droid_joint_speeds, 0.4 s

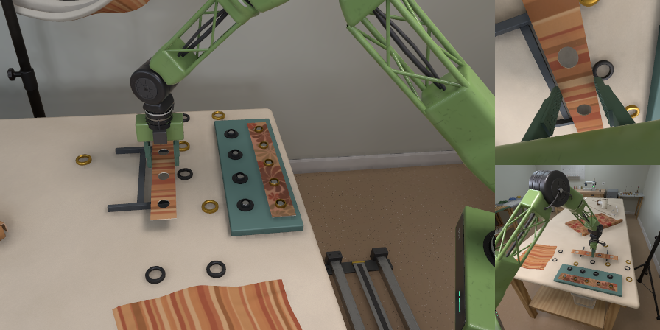R joints -2 45 92 0 43 64, 927 26 45, 0 0 -100, -88 -47 0, 57. Torso joints 666. Base. Camera 436 830 784, 24 -74 -62, -94 -34 4

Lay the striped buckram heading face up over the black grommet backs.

[0.11, -0.21, 0.46, 0.00, -0.25, -0.11, 0.49, 0.000, 0.000, 0.000, 0.000]
